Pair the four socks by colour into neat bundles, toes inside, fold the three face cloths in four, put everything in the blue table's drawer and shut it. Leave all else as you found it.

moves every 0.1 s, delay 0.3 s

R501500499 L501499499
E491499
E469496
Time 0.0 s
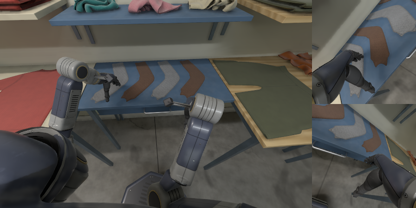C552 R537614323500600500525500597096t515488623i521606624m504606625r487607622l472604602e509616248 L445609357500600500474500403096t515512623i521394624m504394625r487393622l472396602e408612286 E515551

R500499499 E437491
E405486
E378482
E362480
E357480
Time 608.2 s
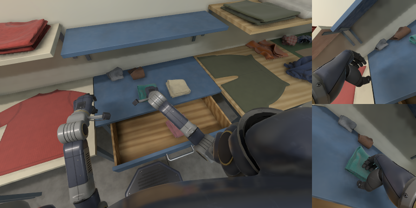C556 R490654364495598521477479595045t515516624i521577625m504577625r488578621l472580609e557631279 L422627332486588544526547416041t515481625i521426625m504425625r488425622l472423610e448634222 E482556

hold
Ri500500501
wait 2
R500499500e497501499
Ri501500500m500501501e491503494
Re488504490
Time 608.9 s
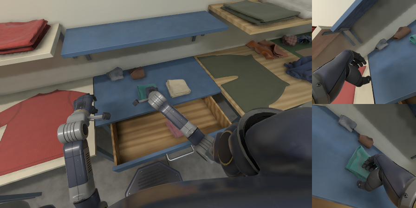C556 R490654364495598521477478595046t515516624i521577626m504577625r488578621l472580609e557631279 L422627332486588544526547416041t515481625i521426625m504425625r488425622l472423610e448634222 E482556

Re488504490
R500500499e489503491
Rm501500500e489502492
Re490501493
Re491501493
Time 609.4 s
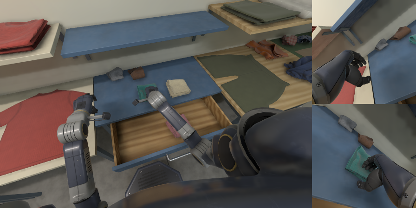C556 R490654364495598521477479595046t515516624i522577626m504578626r488578621l472580609e553632275 L422626332486588544526547416041t515481625i521426625m504425625r488425622l472423610e449634222 E482556

Ri499500499e491501494
Re492501495
R500500499e492501495
Rm500500499e493501495
R501500497
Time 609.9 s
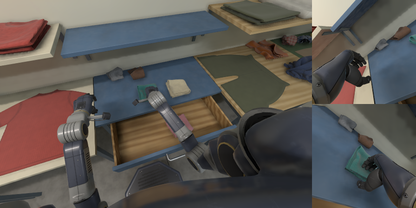C556 R490654364495598521477479595046t515516624i521577625m504577626r488578621l472580609e547633271 L422627332486588544526547416041t515481625i521426625m504425625r488425622l472423610e448634222 E482556

R502500494
R503500490m499500500
R505500486
R505499484i500500501
R505500483499501500500m500499500
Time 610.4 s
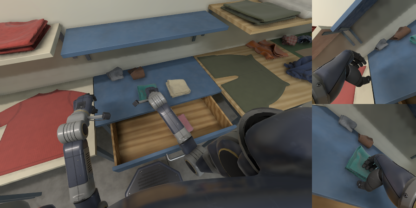C556 R490654362495598521477478595046t515516624i521578625m504578625r488578621l472580609e545634268 L422626332486588544526547416041t515481625i521426625m504425625r488425622l472423610e449634222 E482556

R505500484
R504500485
R504500486i501499500
R504500487m500498501
R504500488i501498500
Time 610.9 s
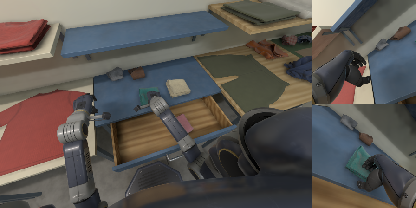C556 R493654354495598520478479595047t515516624i521578626m504578625r488578621l472580609e548634261 L422626332486588544526547416041t515481625i521426625m504425625r488425622l472423610e449634222 E482556

R504501489
R503501491503500500500
R503502491506499501500i500499499m501499499
R504503490509499502500
R504504491512500503500i499499499
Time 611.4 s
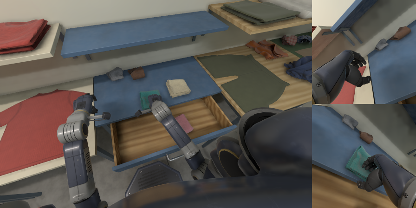C556 R495654348495598521478478595046t515516624i522577626m504577626r488578621l472580609e551634255 L422626332486588544526547416041t515481625i521426625m504425625r488425622l472423610e449634222 E482556

R503504492514499504500i499500500
R503505492514499504500
R503505492513499503500
R503504492512499503500m499499500
R503503493511499503500
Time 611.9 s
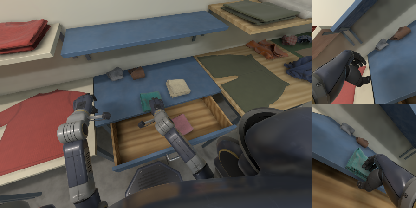C556 R496656344490591541478458588045t515516624i521577625m505577625r488578621l472580609e556632241 L422626332486588544526547416041t515481625i521426625m504425625r488425622l472423610e449634222 E482556

R502503494511500503500
R502503494510500503500
R501503494507499503500
R500503496505499502500e503498497
R500502498503499501500
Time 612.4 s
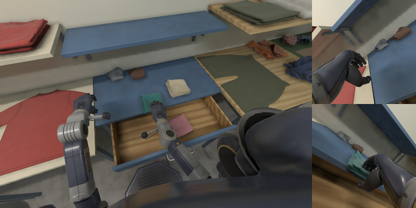C556 R498657342485579559480439576046t515516624i521577625m504577625r488578621l472580609e558627229 L422626332486588544526547416041t515481625i521426625m504425625r488425622l472423610e449634223 E482556

hold
hold
R500496500501500500500t500501500i501499500m500497499r500499500l500497500
R500493502t500505500i500495500m500495500r500495500l500494500
R499492504l500494500
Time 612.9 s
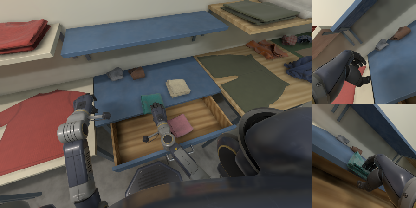C556 R497658341482575564480433572046t515516624i521577625m504577625r488578621l472580609e558626227 L422627332486588544526547416041t515481625i521426625m504425625r488425622l472423610e449634223 E482556

R499492505i500495500m500496500r500495500l500494500
R499494504t500503500i500496500m500495500r500495500l500494500
R499496502t500503500i500496500m500495500r500495500l500495500
R499497502t500503500i500496500m500495500r500495500l500495500
R499498503t500504500i500496500m500495500r500495500l500495500
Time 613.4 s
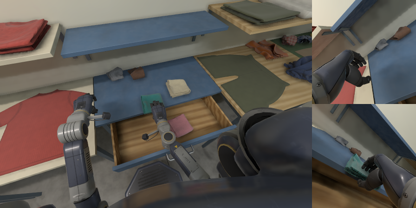C556 R497655343482574565480433571036t515521624i521572625m504572625r488572621l472572609e557626227 L422627332486588544526547416041t515481625i521426625m504425625r488425622l472423610e449634223 E482556

R500498503t500504500i500496500m500495500r500495500l500495500
R500498502t500504500i500496500m500495500r500495500l500495500
R499498501t500504500i500496500m500495500r500495500l500495500
R499499501t500504500i500496500m500495500r500495500l500495500
Rt500504500i500496500m500495500r500495500l500495500
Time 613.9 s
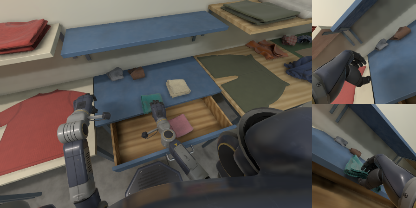C556 R496654344482574565480433571024t515526624i521566625m504564625r488564621l472564609e556627229 L422627332486588544526547416041t515481625i521426625m504425625r488425622l472423610e449634223 E482556

Rt500505500i500495500m500495500r500495500l500495500
Rt500505500i500495500m500494500r500495500l500495500
Rt500505500i500495500m500494499r500495500l500495500
Rt500506500i500494500m500493499r500495500l500495500
Rt500507500i500493500m501492499r500495500l501495500
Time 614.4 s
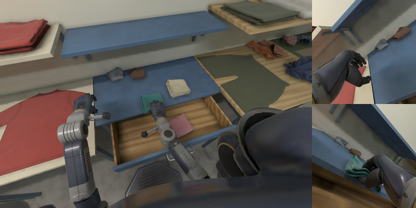C556 R496654345482574565480433571013t515531625i521560626m504558626r488557622l472557609e555628229 L422627332486588544526547416041t515481625i521426625m504425625r488425622l472423610e449634222 E482556

Rt500503499i500492499m501492499r500495500
Ri500491498m501496498r500495500
R501500500t501514496m500494496l500499500
Rt502531490i499486494m501491495r500497499
Rt505543481i498479490m501487493
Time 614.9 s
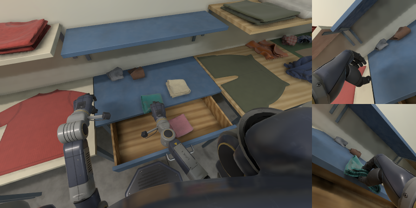C556 R496654345482574565480433571009t515529626i521555627m504553628r488550622l473550609e555628229 L422627332486588544526547416041t515481625i521426625m504425625r488425622l472423610e449634223 E482556

Rt505545477i497477488m501485492
Rt505543478
R500500499
Rm496485492
hold
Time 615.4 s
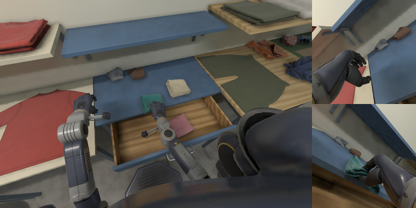C556 R496654345482574565480433571005t516534625i521554626m508554627r487548622l473549609e555628229 L422627332486588544526547416041t515481625i521426625m504425625r488425622l472423610e449634223 E482556

hold
R500497498
R500492496500499500500
R501485492500497500500
R501477489501495500500
R500475486501492500500
